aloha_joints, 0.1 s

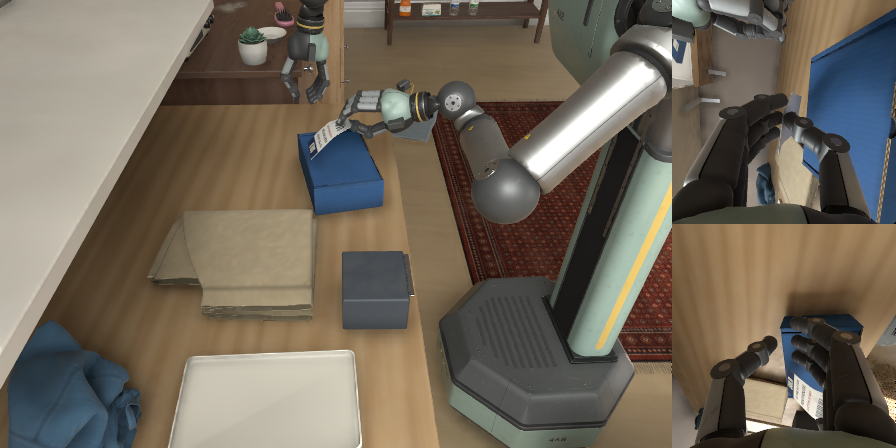R joints 113 21 -126 81 -60 19 -38, 665 -151 164, 14 2 -99, -98 -16 -14, 15, tips 0 -17 145, 23 16 147, 0 16 146, -23 16 147. L joints 54 24 -105 118 74 -62 28, 569 -19 161, 91 -29 -30, -33 -6 -94, 0, tips 0 8 144, 23 -5 146, 0 -7 146, -23 -11 146. Torso joints 727. Base. Camera 621 1012 721, -2 -77 -64, -100 3 -1
[0.950, 0.420, -1.837, 2.068, 1.294, -1.086, 0.492, 0.00, 0.000, 0.008, 0.144, 0.023, -0.005, 0.146, 0.000, -0.007, 0.146, -0.023, -0.011, 0.146, 1.978, 0.369, -2.193, 1.419, -1.053, 0.324, -0.665, 0.12, 0.000, -0.017, 0.145, 0.023, 0.016, 0.147, 0.000, 0.016, 0.146, -0.023, 0.016, 0.147, 0.727, 0.000, 0.000, 0.000]

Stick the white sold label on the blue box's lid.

[0.963, 0.333, -1.834, 1.993, 1.327, -1.129, 0.479, 0.00, 0.000, 0.006, 0.143, 0.023, -0.005, 0.146, 0.000, -0.005, 0.145, -0.023, -0.011, 0.145, 1.979, 0.367, -2.192, 1.419, -1.055, 0.325, -0.664, 0.13, 0.000, -0.017, 0.145, 0.023, 0.017, 0.147, 0.000, 0.016, 0.147, -0.023, 0.016, 0.147, 0.726, 0.000, 0.000, 0.000]
